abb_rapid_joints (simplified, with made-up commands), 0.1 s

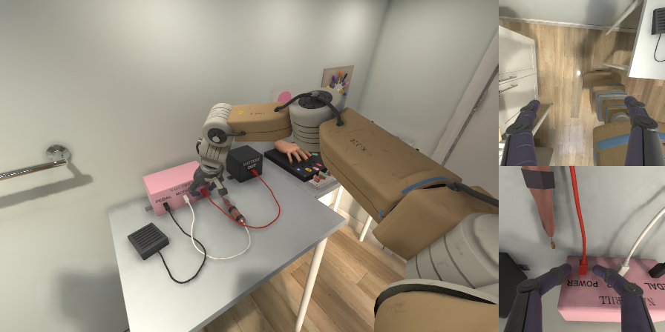R joints 106 30 -114 70 -57 -5 48, 612 -323 50, 47 -5 -88, 11 99 0, 31, tips 0 -24 145, 0 24 146. L joints 165 12 -140 87 -80 69 -133, 359 253 333, 0 0 -100, 0 -100 0, 126, tips 0 75 146, 0 -74 147. Torso joints 400. Base. Head -42 32. Camera 99 -61 491, 63 -57 -53, -67 -74 0
T_ROB_R: MoveAbsJ [105.6,30.1,-114.1,70.1,-57.2,-4.7,47.6], v10, fine, tool0;
T_ROB_R: g_MoveTo 31.2;
T_ROB_R: Set_thumb [0.0,-23.8,145.5];
T_ROB_R: Set_index [0.0,24.0,146.0];
T_ROB_L: MoveAbsJ [164.9,12.0,-140.2,86.6,-80.3,69.1,-133.1], v10, fine, tool0;
T_ROB_L: g_MoveTo 126.1;
T_ROB_L: Set_thumb [0.0,74.6,146.0];
T_ROB_L: Set_index [0.0,-74.0,146.6];
Set_torso [400.2];
Set_base [0.0,0.0,0.0];
Set_head [-41.9,31.7];

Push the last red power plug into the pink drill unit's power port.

T_ROB_R: MoveAbsJ [105.6,30.1,-114.1,70.2,-57.3,-4.8,47.8], v10, fine, tool0;
T_ROB_R: g_MoveTo 35.3;
T_ROB_R: Set_thumb [0.0,-26.6,145.9];
T_ROB_R: Set_index [0.0,26.1,146.9];
Set_base [0.3,0.0,0.0];
Set_head [-41.8,31.7];
